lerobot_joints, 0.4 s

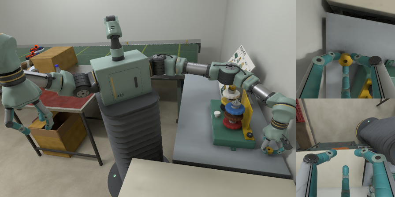R joints 154 55 -122 98 -106 137 57, 380 -356 404, 0 0 -100, -34 94 0, 52, tips 0 -34 146, 30 17 146, -29 17 146. L joints 88 47 -103 47 -108 93 -117, 586 500 32, 0 0 -100, 3 -100 0, 29, tips 0 23 146, 20 -11 146, -19 -11 146. Torso joints 358. Base. Camera 912 -183 736, -79 29 -54, 40 91 -10
{"right_j1.pos": 153.6, "right_j2.pos": 55.0, "right_j3.pos": -122.4, "right_j4.pos": 98.4, "right_j5.pos": -105.8, "right_j6.pos": 137.3, "right_j7.pos": 56.9, "right_grip.pos": 36, "right_thumb_x.pos": 0.0, "right_thumb_y.pos": -33.8, "right_thumb_z.pos": 146.4, "right_index_x.pos": 29.6, "right_index_y.pos": 16.8, "right_index_z.pos": 146.3, "right_middle_x.pos": -29.0, "right_middle_y.pos": 16.6, "right_middle_z.pos": 146.3, "left_j1.pos": 87.7, "left_j2.pos": 47.4, "left_j3.pos": -103.3, "left_j4.pos": 47.1, "left_j5.pos": -108.4, "left_j6.pos": 92.9, "left_j7.pos": -116.9, "left_grip.pos": 20, "left_thumb_x.pos": 0.0, "left_thumb_y.pos": 22.7, "left_thumb_z.pos": 145.6, "left_index_x.pos": 19.6, "left_index_y.pos": -10.7, "left_index_z.pos": 146.1, "left_middle_x.pos": -19.3, "left_middle_y.pos": -11.1, "left_middle_z.pos": 146.3, "t1.pos": 357.9, "forward.pos": 0.0, "left.pos": 0.0, "turn_left.pos": 0.0}

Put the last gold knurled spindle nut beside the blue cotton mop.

{"right_j1.pos": 153.6, "right_j2.pos": 55.0, "right_j3.pos": -122.4, "right_j4.pos": 98.5, "right_j5.pos": -105.8, "right_j6.pos": 137.3, "right_j7.pos": 56.9, "right_grip.pos": 36, "right_thumb_x.pos": 0.0, "right_thumb_y.pos": -33.2, "right_thumb_z.pos": 146.7, "right_index_x.pos": 29.3, "right_index_y.pos": 16.4, "right_index_z.pos": 146.3, "right_middle_x.pos": -29.3, "right_middle_y.pos": 16.6, "right_middle_z.pos": 146.3, "left_j1.pos": 101.0, "left_j2.pos": 54.0, "left_j3.pos": -105.6, "left_j4.pos": 61.5, "left_j5.pos": -114.3, "left_j6.pos": 105.2, "left_j7.pos": -92.0, "left_grip.pos": 10, "left_thumb_x.pos": 0.0, "left_thumb_y.pos": 11.4, "left_thumb_z.pos": 140.6, "left_index_x.pos": 4.3, "left_index_y.pos": -2.7, "left_index_z.pos": 138.5, "left_middle_x.pos": -4.4, "left_middle_y.pos": -2.9, "left_middle_z.pos": 138.7, "t1.pos": 358.0, "forward.pos": 0.0, "left.pos": 0.0, "turn_left.pos": 0.0}
